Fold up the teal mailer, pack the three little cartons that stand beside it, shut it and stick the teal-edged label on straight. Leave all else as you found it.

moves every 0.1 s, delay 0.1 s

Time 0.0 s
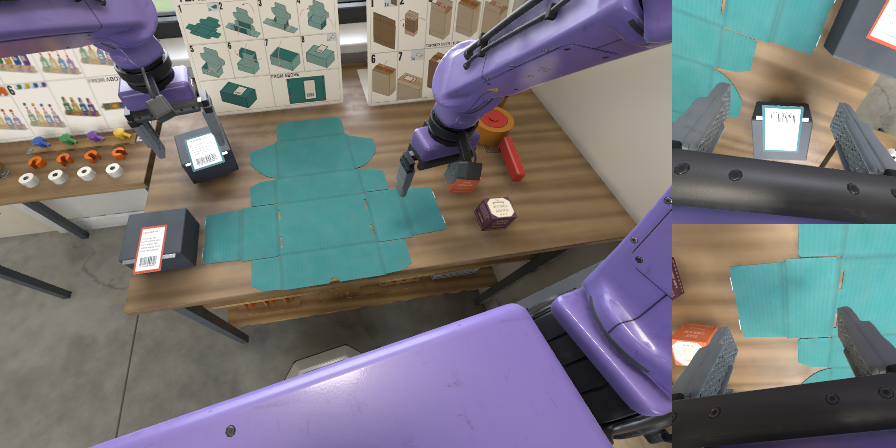C560 R544613342500600500405500470094e552502280 L435598351500600500405500470094e429517271 E483560

hold
R500498500 L500498500
R500493500e500493500 L500493500e500493500
R500485500e500485500 L500485500e500485500
R500476500e500477500 L500476500e500477500
R500469499e500472497 L500469499e500472499
R500466499e501470496 L500465499e500470499
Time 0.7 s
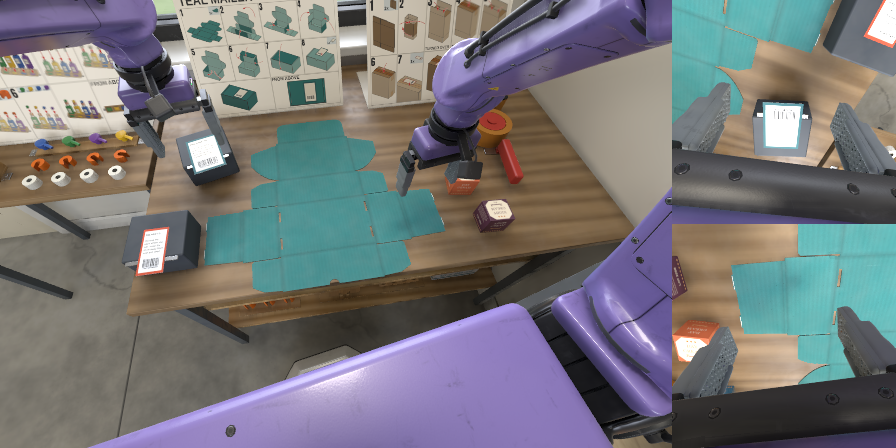C560 R545613342500600500405500470094e552500280 L435598351500600500405500470094e429516271 E483560

R500467500e500470497 L500466500e500470499
R500469500e500471499 L500469500e500471500
R500471500e500471500 L500472500e500471500
R500472500e500471500 L500472500e500471500
R500472500e500471501 L500472500e500471500
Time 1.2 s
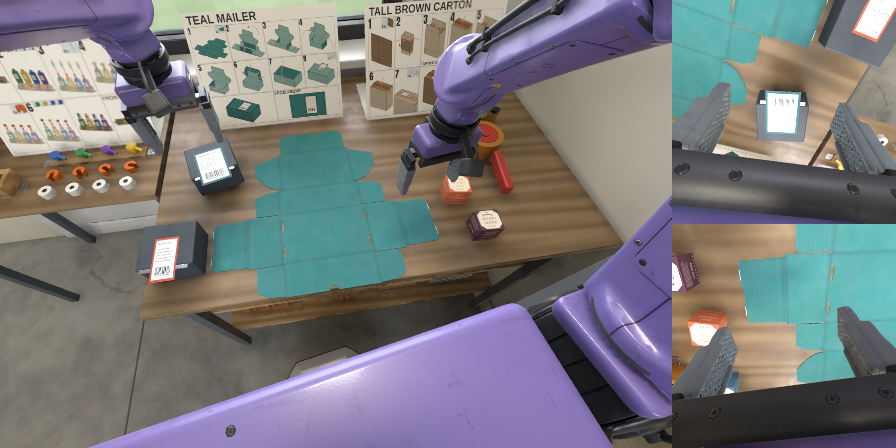C560 R545612342500600500405500470094e552501279 L435596351500600500405500470094e429517271 E483560

R500471500e500471501 L500471500e500471500
R500471500e500471501 L500471500e500471500
R500470500e500471500 L500471500e500471500
R500471500e500471500 L500471500e500471500
R500474500e500472502 L500474500e500472501
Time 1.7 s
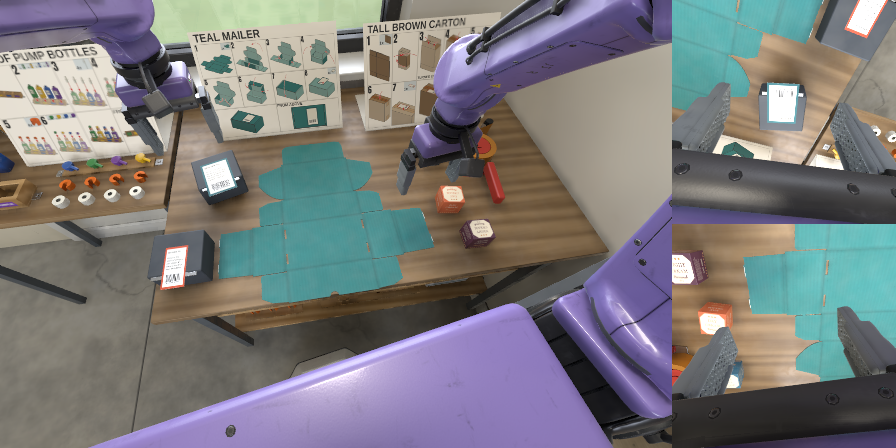C560 R545612342500600500405500470094e552500279 L435596351500600500405500470094e429516271 E483560

R500480500e499475505 L500480500e500475501
hold
hold
hold
L500499500
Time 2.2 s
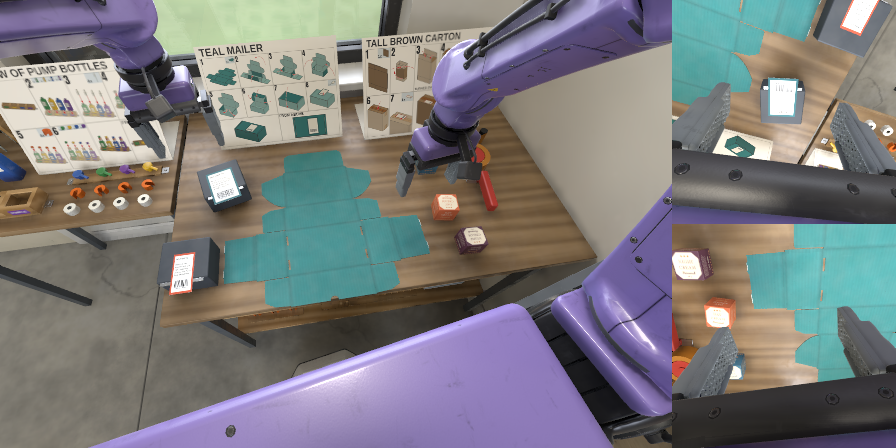C560 R544614342500600500405500470094e552502280 L435598351500600500405500470094e429518271 E483560

hold
hold
hold
hold
L501503496498500499500
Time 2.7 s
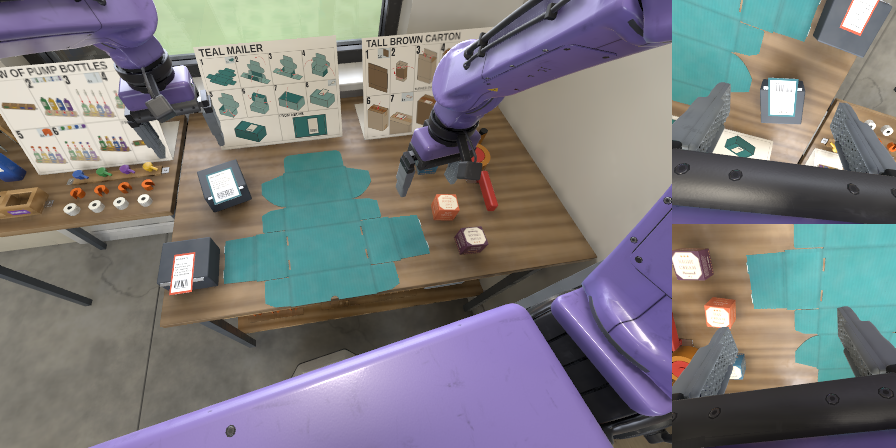C560 R545613342500600500405500470094e552502280 L435598351500600500405500470094e429517271 E483560

L505511488495501498500e489504501
L511522475490501496500e477508503
L517531461485503494500e463515504
L521534450482504493500e452522503
L522531443482506493500e442529501
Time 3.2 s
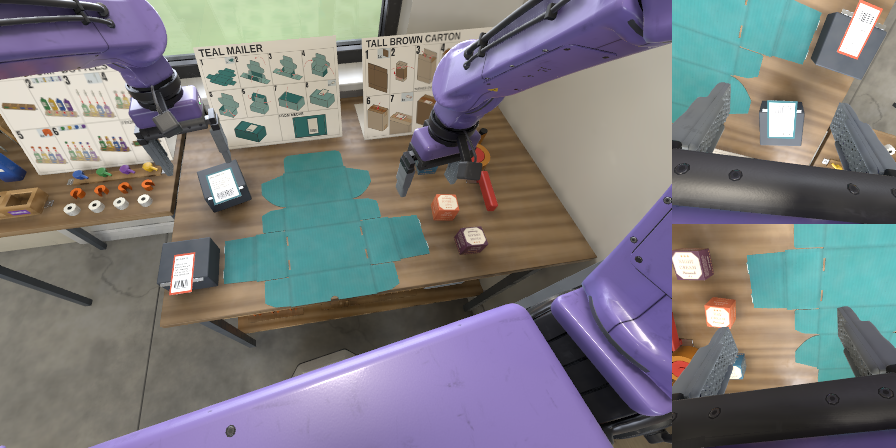C560 R544614342500600500405500470094e552502280 L439606341505599487404501472094e420521272 E483560

L520523442485507495500e435536496
L514513446491508497500e431543490
L505502454498506499500e431548483
L493493466505503501500e435550476
L482487477511499503500e442548471
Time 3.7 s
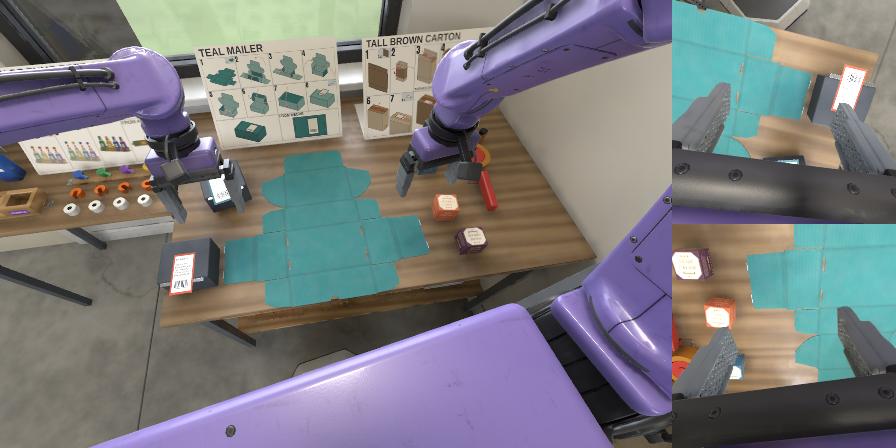C560 R545614342500600500405500470094e552502280 L445612322508596474402502480094e400533270 E483560

L473483487515495505500e450545468
L469482494517492506500e459539467
L469483498517491506500e469531470
L475487500514492505500e479522476
L483491500509495504500e488513485
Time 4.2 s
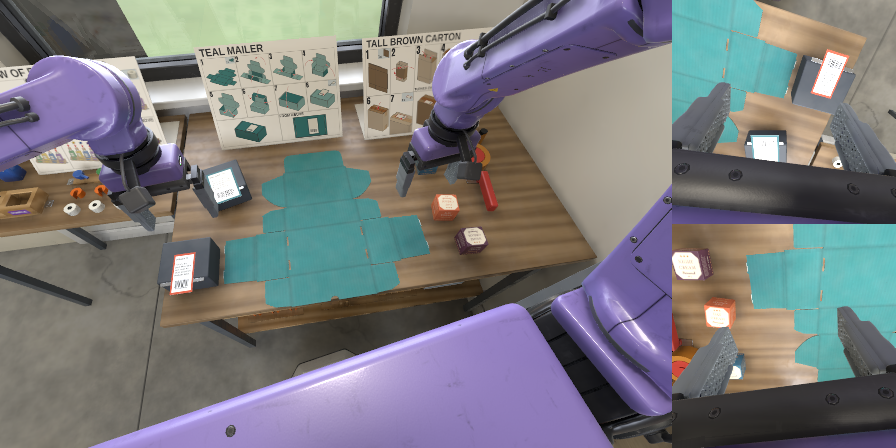C560 R545614342500600500405500470094e552502280 L435606318502600494404501473094e381550258 E483560

L491495500504497502500
hold
hold
hold
hold
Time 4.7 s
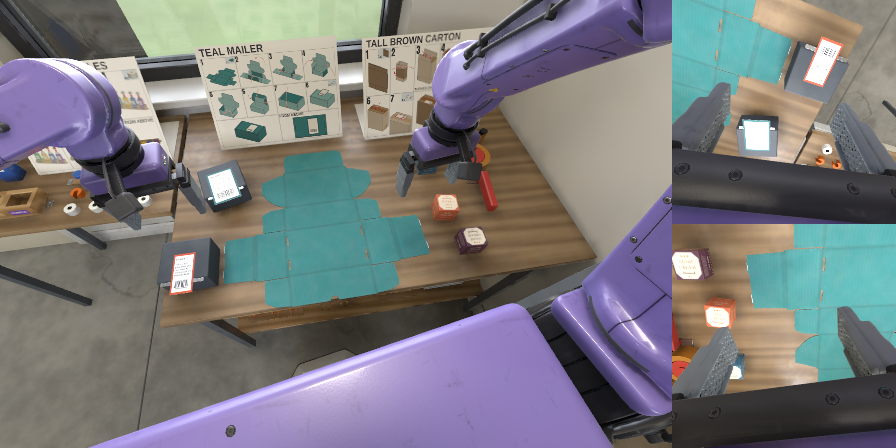C560 R545614342500600500405500470094e552502280 L431604318500600500405500470094e377553254 E483560

hold
R495499500
R483497502499499500500e502501503
R464493504498499500500e504502508
R444488506e508504513
R430482506e509505516
R426477505501500500500e509505516
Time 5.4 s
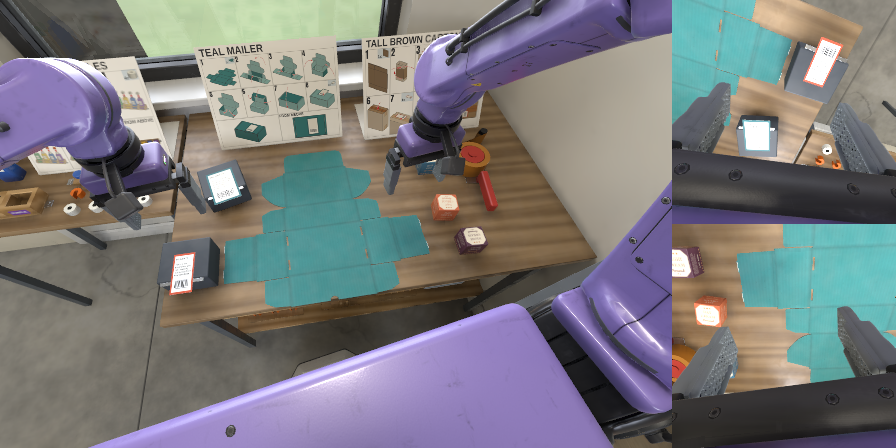C560 R536612343500600498405500469094e552502282 L431604318500600500405500470094e377553254 E483560

R435476502e508504514 L500500500
R453480501502501501500e507503510
R474488500e505502507
hold
hold
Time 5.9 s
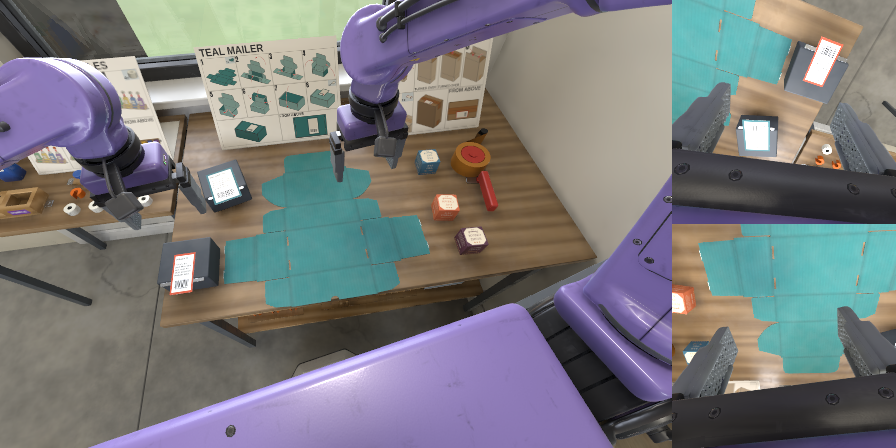C560 R514604344501600500405501470094e555504287 L432604318500600500405500470094e378553254 E483560

hold
hold
hold
B500500502
B500500507
B500500515
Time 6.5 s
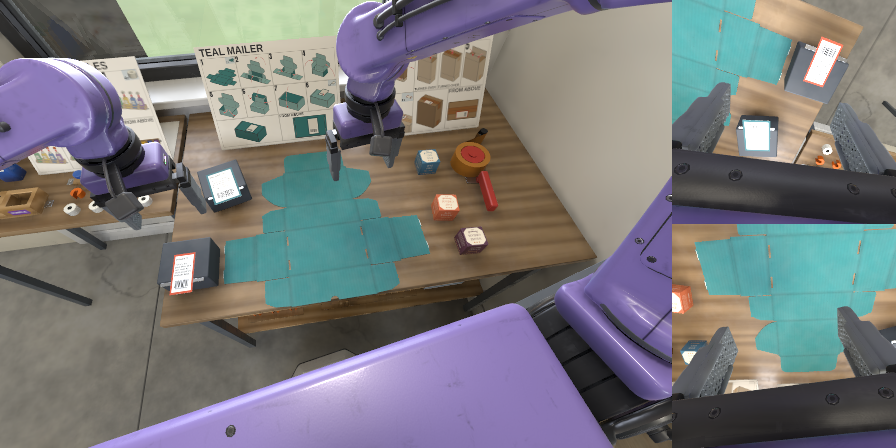C560 R513604344500600500405500470094e555504287 L432604318500600500405500470094e377553254 E483560

B500500524
B500500531
R498500499 L498500499 B500500538
B500500545
B500500553
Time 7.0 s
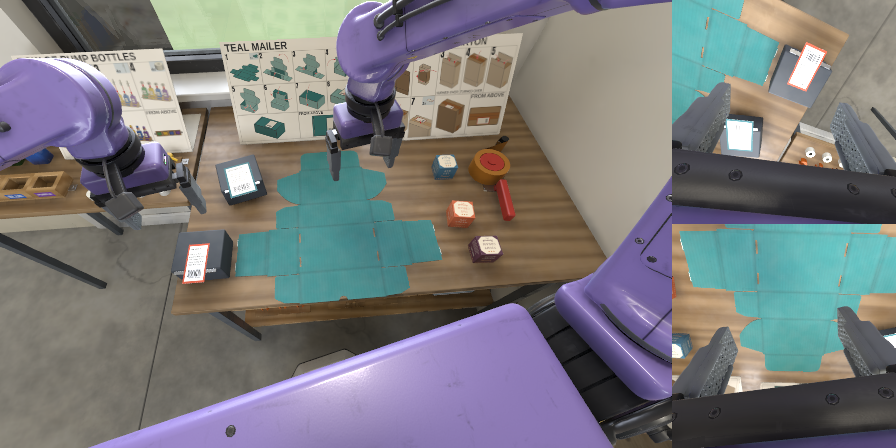C560 R513604344500600500405500470094e555504287 L432604318500600500405500470094e377553254 E483560

R499500500 B500500559
B500500565
B500500570
B500500575
B500500579
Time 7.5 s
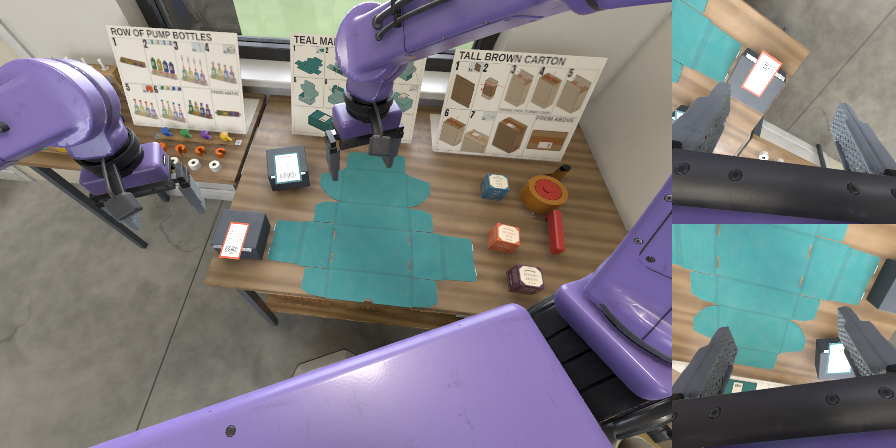C560 R512604344500600500405500470094e555504287 L431604318500600500405500470094e377553254 E483560

B500500583
L499500499 B500500586
R499499499 B500500588
B500500590
B500500591
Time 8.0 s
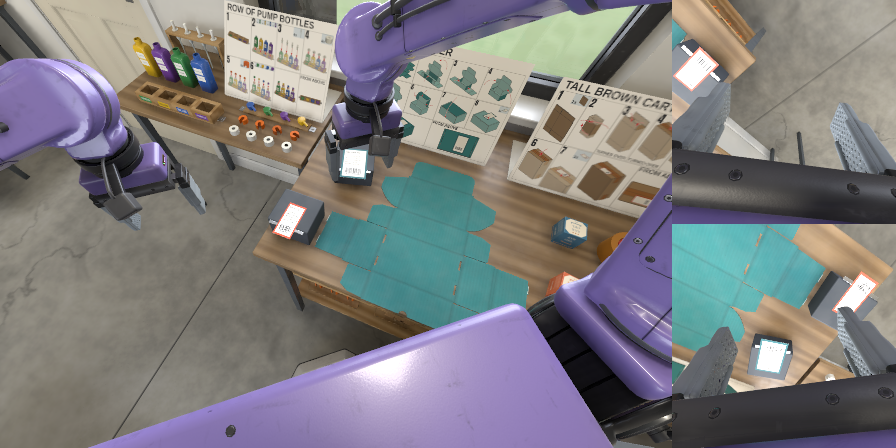C560 R512604344500600500405500470094e555504287 L431604318500600500405500470094e377553253 E483560

B500500592
B500500591
B500500591
B500500589
B500500586
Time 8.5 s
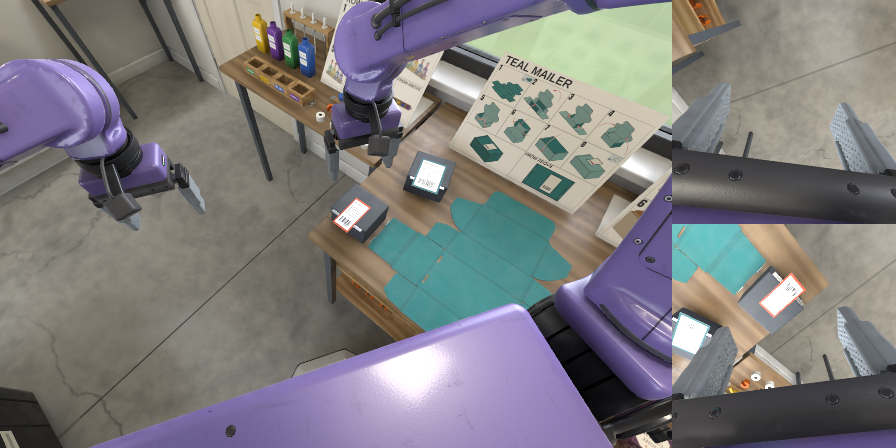C560 R512604344500600500405500470094e555504287 L431604318500600500405500470094e377553253 E483560

B500500583
R501500500 B500500579
B500500575
L501499500 B500500570
B500500565
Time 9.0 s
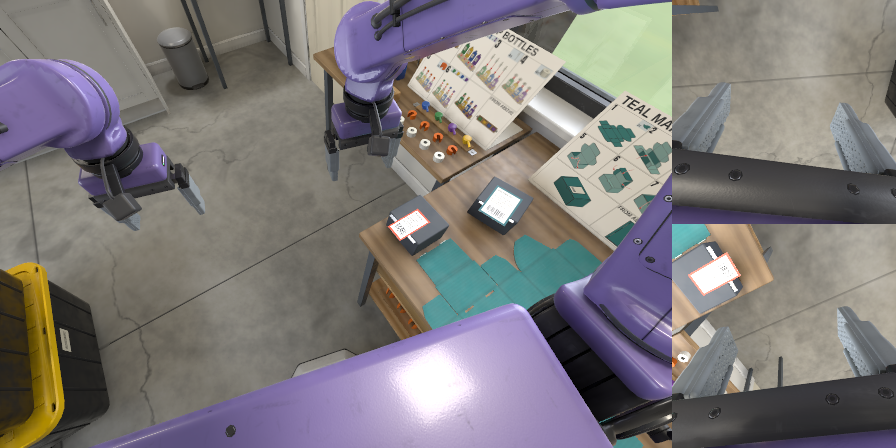C560 R512604344500600500405500470094e555504287 L431604318500600500405500470094e377553253 E483560

B500500559
R501500500 L501500500 B500500552
B500500545
B500500538
B500500530
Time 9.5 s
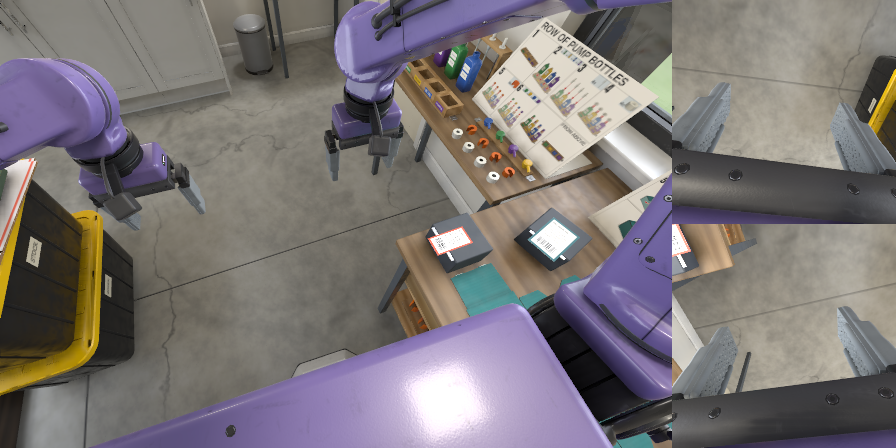C560 R512604344500600500405500470094e555504287 L431604318500600500405500470094e378553254 E483560

R501500500 B500500523
L501500501 B500500515
R502500500 L502500501 B500500508
B507500502
B522500500
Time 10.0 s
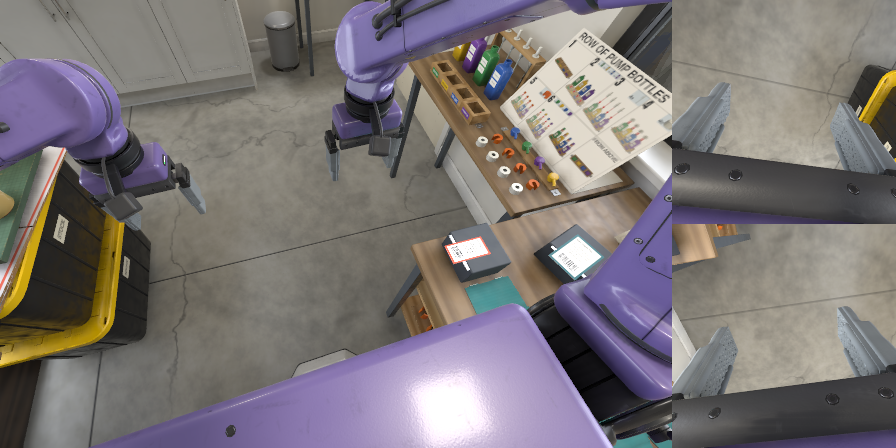C560 R512604344500600500405500470094e555504287 L431604318500600500405500470094e378553254 E483560

L500500502 B537500499
B544500500
B541500500
B528500500
B511500499
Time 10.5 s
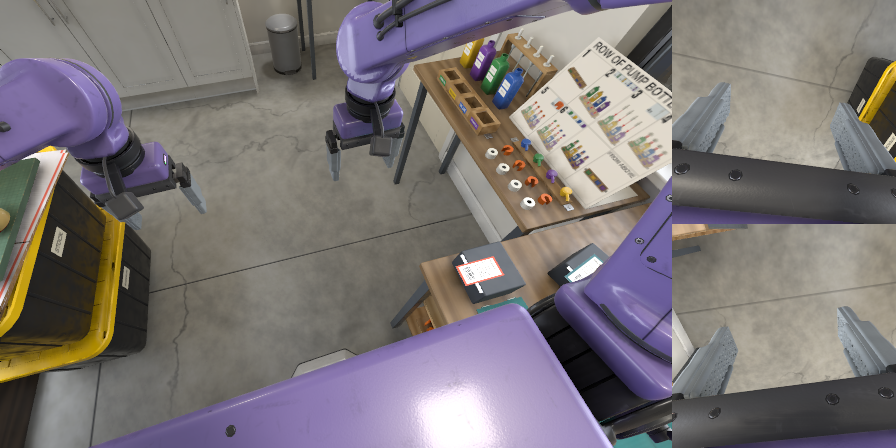C560 R513605343500600500405500470094e556504286 L432605318500600499405500470094e378553252 E483560

B501500494
B498500487
B499500479
B500500471
R499504509 L499504509 B501500463
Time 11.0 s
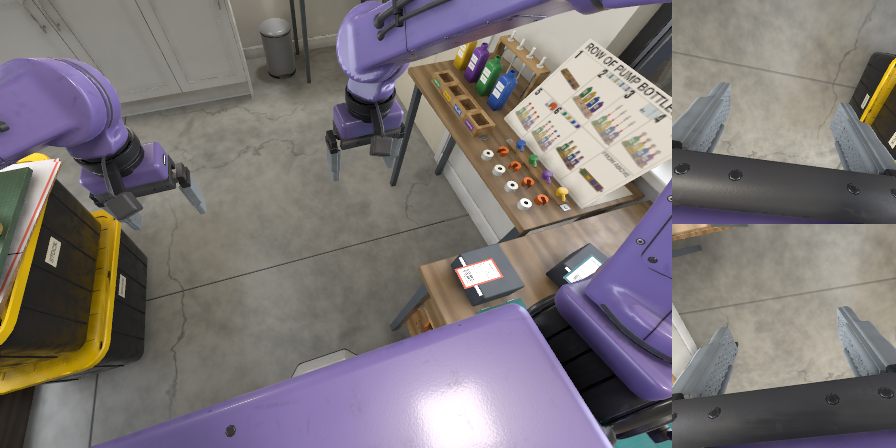C560 R512603344500600501405500470094e554504290 L431603319500600501405500470094e377553257 E483560

L499503507 B500500456
B500500450
B500500444
B500500438
L501500501 B499500432
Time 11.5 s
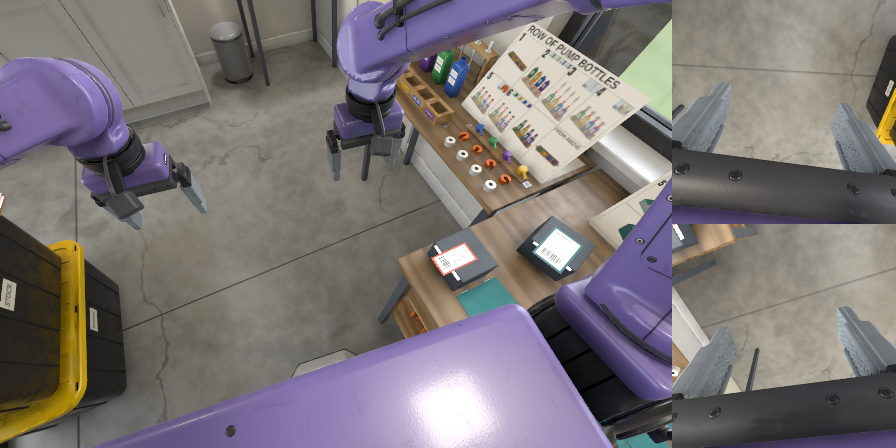C560 R513604344500600500405500470094e555504287 L432604318500600500405500470094e378553254 E483560

B500500427
R500501501 B500500423
B500500419
B500500416
B500500413
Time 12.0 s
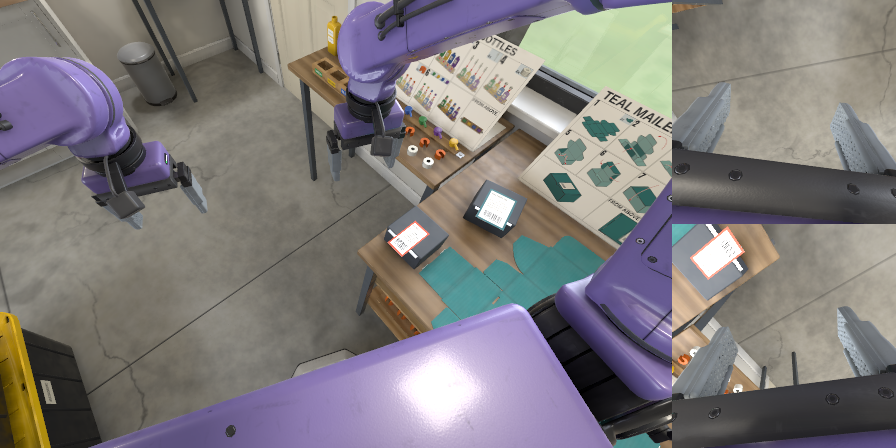C560 R513604343500600500405500470094e556504287 L432604318500600500405500470094e378552254 E483560

R501500500500501500500 B500500411
L499501501500501500500 B500500409
B500500408
L501500500 B500500408
B500500408
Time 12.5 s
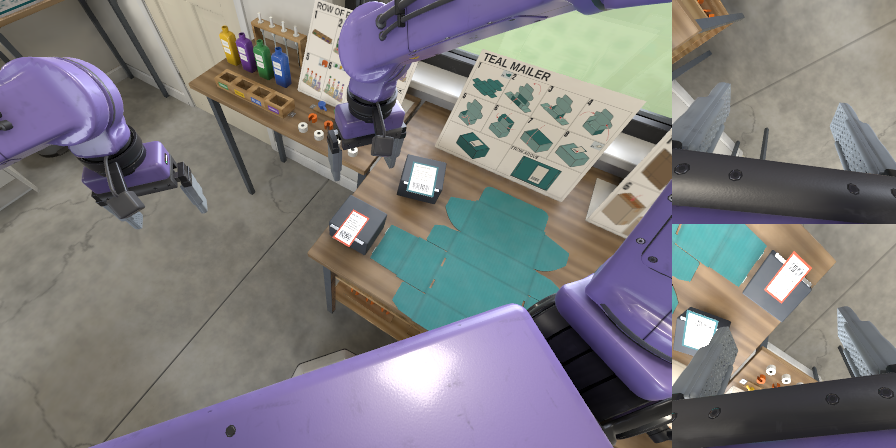C560 R513604344500600500404500471094e556504287 L432604318500600500404500470094e378553254 E483560

B500500409
B500500411
B500500415
B500500418
B500500421
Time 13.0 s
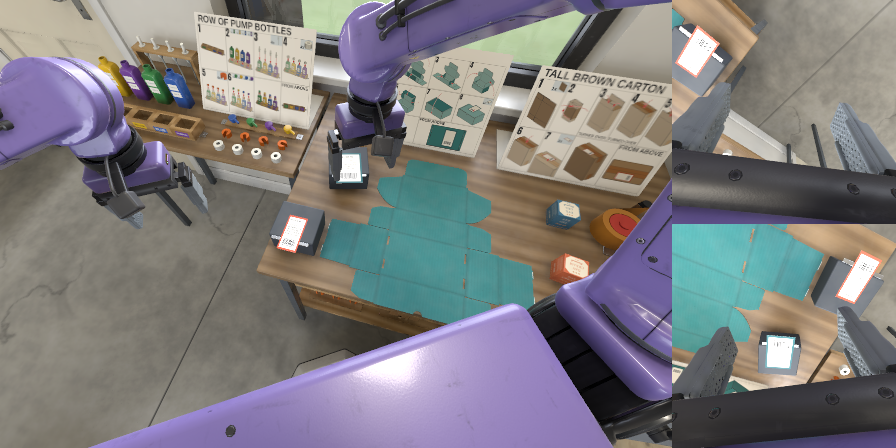C560 R513604344500600500404500471094e555504287 L432604318500600500404500471094e378553254 E483560

B500500425
B500500431
R499499500 B500500437
L499500499 B500500442
B500500448
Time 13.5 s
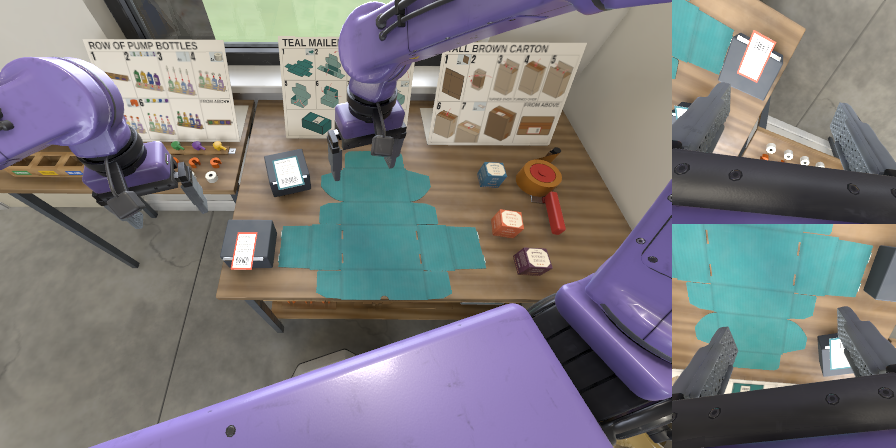C560 R513604344500600500404500471094e555504287 L432604318500600500404500471094e378553254 E483560

R499500499 B500500455
B500500462
L499500499 B500500469
R499500500500499500500 B500500477
L499500499500499500500 B500500485
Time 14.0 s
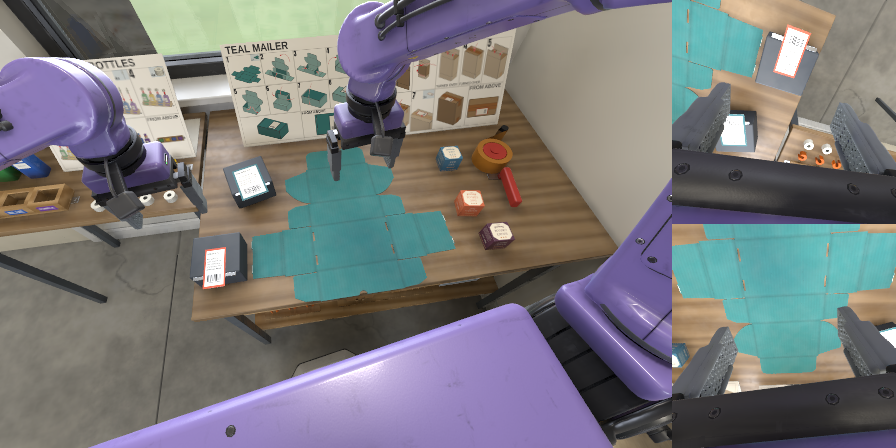C560 R513604344500600500404500471094e555504287 L432604318500600500404500471094e378553254 E483560

R498500500 L499500499 B500500492
hold
hold
hold
hold
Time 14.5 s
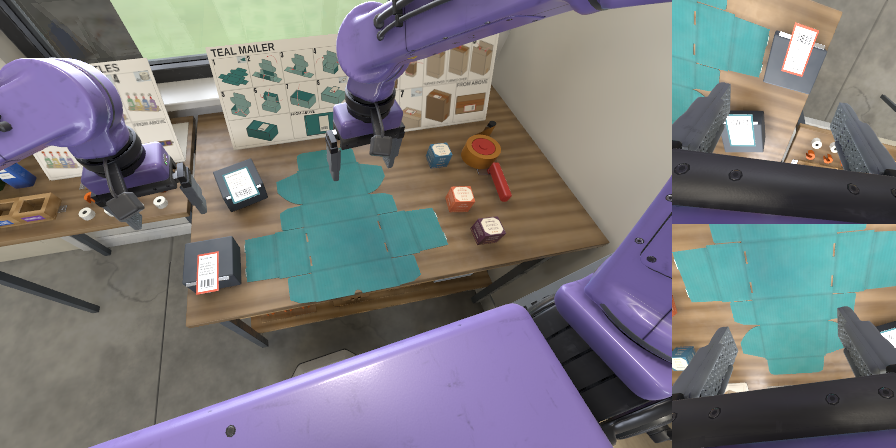C560 R513604344500600500405500470094e555504287 L432604318500600500405500470094e378553254 E483560

hold
E489496
E467487
E445479
E438476
E453482
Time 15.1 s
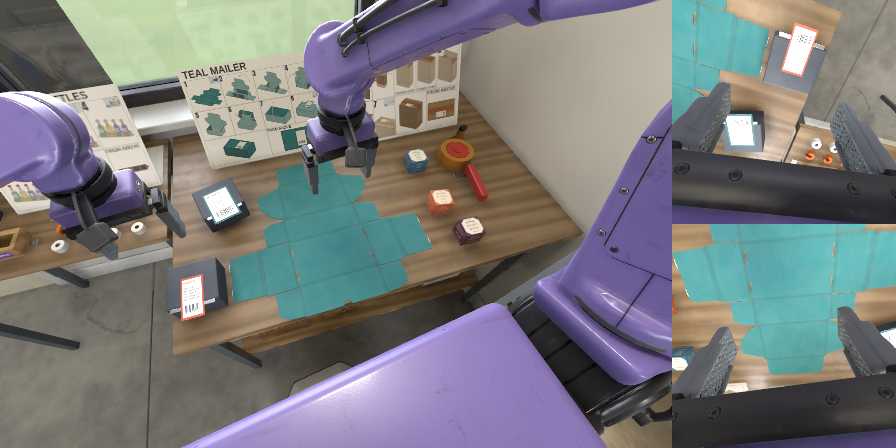C557 R499605343500600500409500458094e548504293 L422605308500600500409500458094e377553237 E475557

hold
hold
hold
hold
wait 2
R507523512500501501460 L507523516500501499460
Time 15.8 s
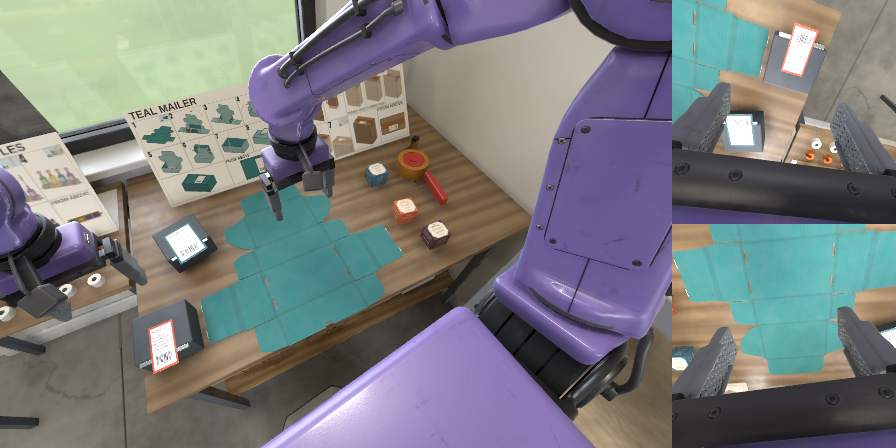C555 R485605341500600500416500446094e541505298 L413606296500600500416500446094e378554220 E468554

R513547525499502501460 L513546532501502499460e504519534
R518569536499503502474 L519568546501503498477e508530549
R519577543498503502500 L521576554502503498500e511537552
R520580543499503503500 L522579555502503498500e515541551
R521579541499503503500 L522578553503503498500e520543551
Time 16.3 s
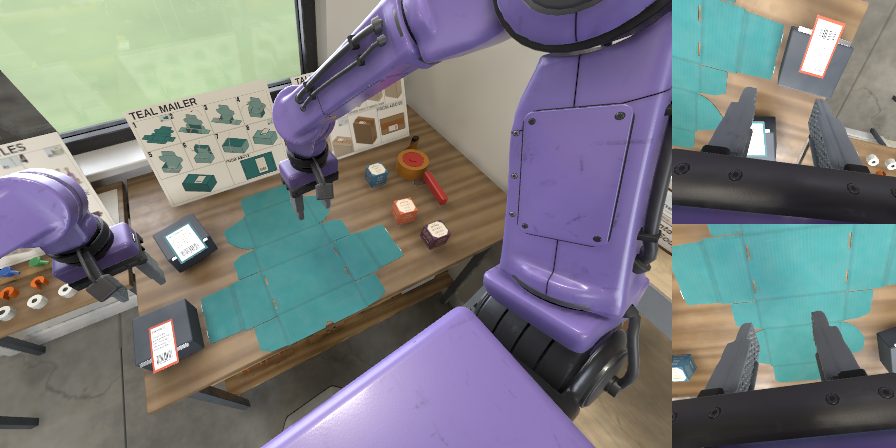C554 R489622350498600498414498449050e537511309 L418622307502600500414501448050e379560233 E468554

R521578539500503503500e494531539 L522578551503503498500e526545550
R521578539500503502500e495556551 L523577551503503498500e532547548
R521579541500503502500 L523578553503503498500e538549546
R522580543499503502500 L523578554503503497500e545551544
R524577547500504502500 L524576557503503497500e556550545
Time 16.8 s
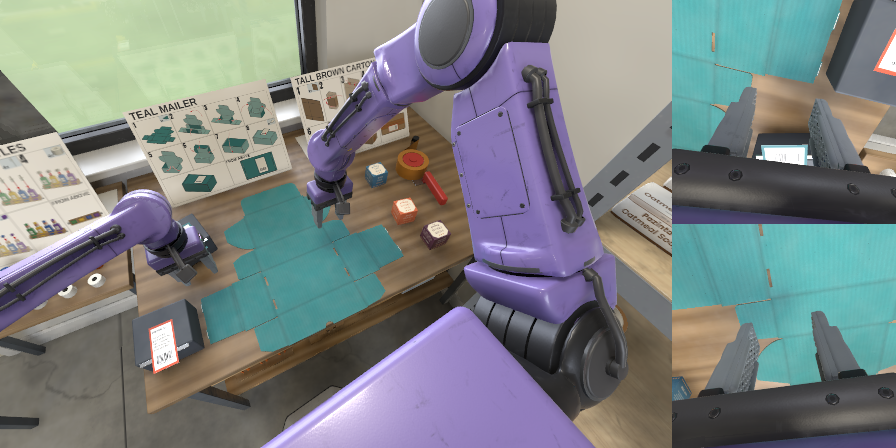C554 R497655368495600496412494452050e534536334 L427655330505600501412505452050e393582256 E468554

R525571548500503502500 L523572555503503498500e566549543
R521559537500503502500 L519561542503503499500
R514547522 L512549525
R506530509501501501500 L505531510
hold
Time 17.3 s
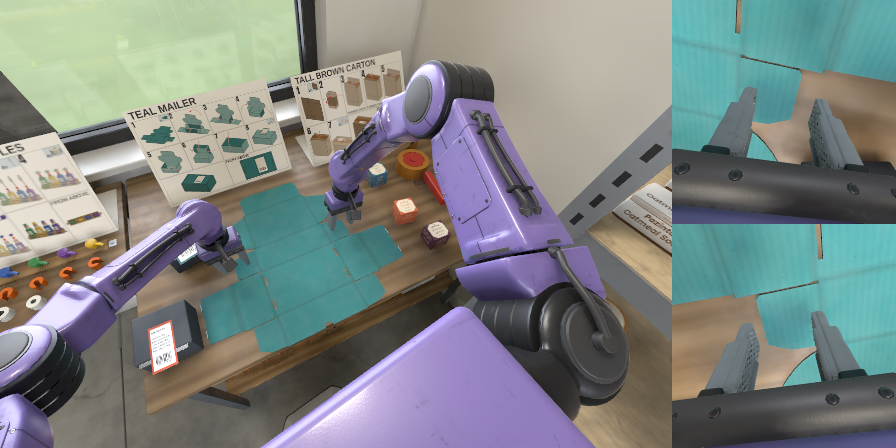C555 R504678381493600495411491456050e537556342 L434678346508600502411508455050e411595267 E468554

hold
hold
L500501500
hold
hold
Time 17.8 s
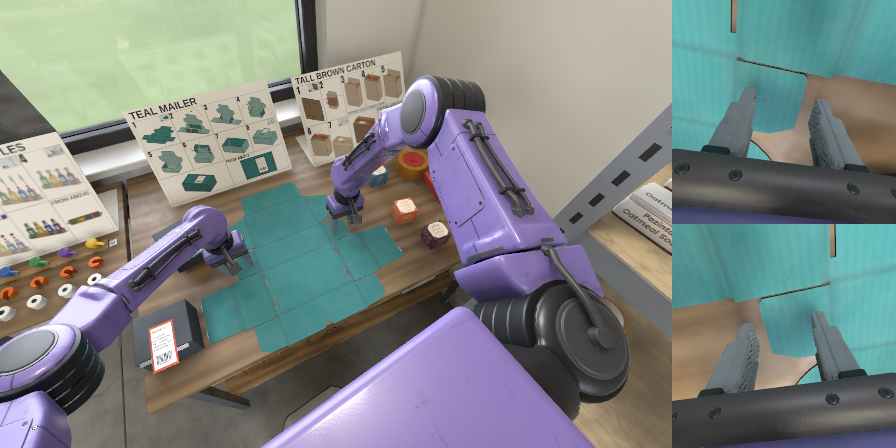C555 R505682382492600496411491456050e537559343 L434682347508600504411509456050e414597268 E468554

hold
R499501499 L500501500
R499503499 L501503501
R499505499 L502505502
R499506500 L502506502
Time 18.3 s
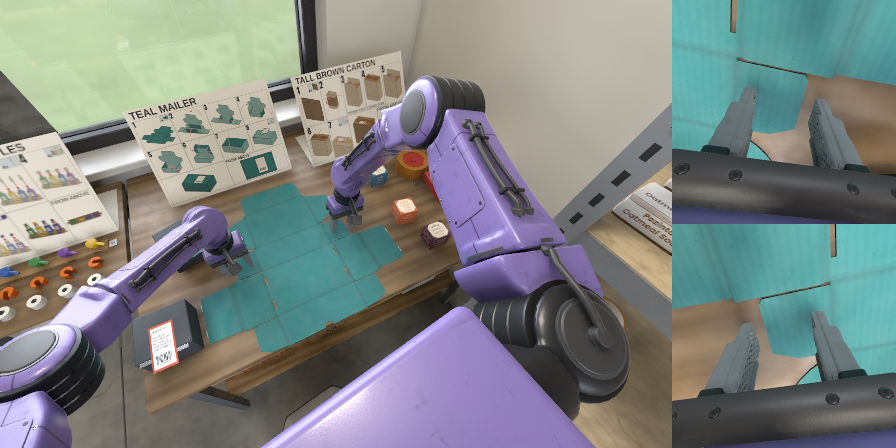C554 R505683382492600496411491456050e537560344 L434683347508600504411509456050e414597268 E468554

R499507500 L501507501
R500507500 L500507500
R500507499 L500507499
R500506500 L500506499
R500500500 L500500500
